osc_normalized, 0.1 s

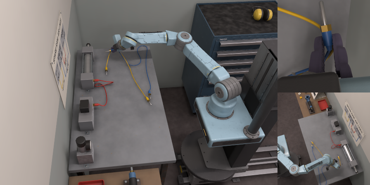R 671 -444 85, 55 -42 -72, 23 -76 61, 12. Camera 693 922 1143, -10 -67 -73, -99 12 2

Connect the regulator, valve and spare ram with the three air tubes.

[0.062, -0.072, -0.020, -0.041, -0.030, -0.089, 1.00]
